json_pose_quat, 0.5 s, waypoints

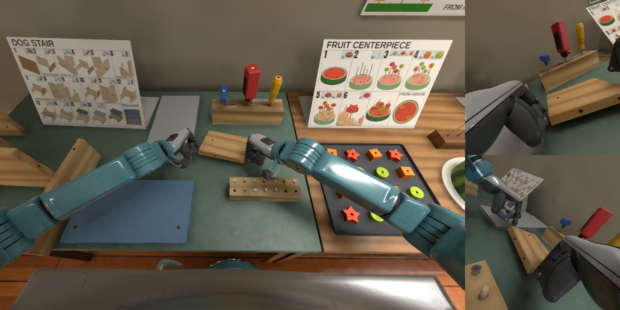R 480 -44 838, 7 33 -94, 88 42 21, 0, tips 21 44 80, 18 45 124, 6 43 75. L 512 130 839, 21 -39 -90, -97 1 -23, 0, tips 21 -44 81, 17 -49 125, 6 -43 74. Base. Camera 134 1 1366, 56 1 -83, 2 -100 0
{"right": {"position": [0.480, -0.044, 0.838], "rotation": [0.057, -0.514, -0.841, -0.161], "gripper": 0.000, "thumb": [0.021, 0.044, 0.080], "index": [0.018, 0.045, 0.124], "middle": [0.006, 0.043, 0.075]}, "left": {"position": [0.512, 0.130, 0.839], "rotation": [0.058, 0.669, -0.708, 0.218], "gripper": 0.000, "thumb": [0.021, -0.044, 0.081], "index": [0.017, -0.049, 0.125], "middle": [0.006, -0.043, 0.074]}, "base": [0.000, 0.000, 0.000]}

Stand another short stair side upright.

{"right": {"position": [0.490, -0.043, 0.882], "rotation": [0.141, -0.524, -0.829, -0.133], "thumb": [0.021, 0.045, 0.081], "index": [0.017, 0.052, 0.125]}, "left": {"position": [0.521, 0.125, 0.883], "rotation": [0.109, 0.686, -0.704, 0.149], "thumb": [0.022, -0.045, 0.080], "index": [0.017, -0.046, 0.124], "middle": [0.007, -0.043, 0.074]}}
